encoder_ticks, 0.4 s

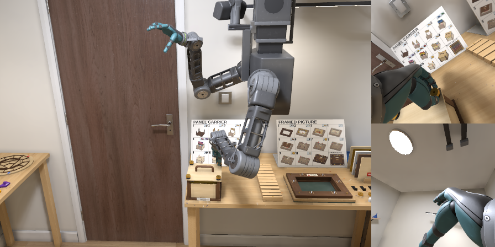R joints 61 7 -34 119 19 -56 50, 503 92 834, 53 77 -34, 48 6 88, 96, tips 15 -12 123, 21 106 124, 4 106 125, -13 107 122. L joints 14 31 -73 116 30 -54 -14, 229 -51 144, 2 0 -100, -9 100 0, 15, tips 15 -33 123, 24 -64 125, 6 -61 124, -10 -41 58. Torso joints 652. Base. Camera 210 1599 992, 11 -93 -35, -99 -11 -3
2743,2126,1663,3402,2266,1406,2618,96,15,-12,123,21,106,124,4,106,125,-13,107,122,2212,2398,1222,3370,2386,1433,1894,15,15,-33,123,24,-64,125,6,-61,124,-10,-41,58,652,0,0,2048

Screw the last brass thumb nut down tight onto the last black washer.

2742,2127,1663,3403,2267,1407,2618,96,15,-12,123,21,106,124,4,106,125,-13,107,122,2375,2370,1142,3285,2722,1381,1506,0,20,-73,102,20,-39,115,6,-41,115,-10,-41,57,653,0,0,2048
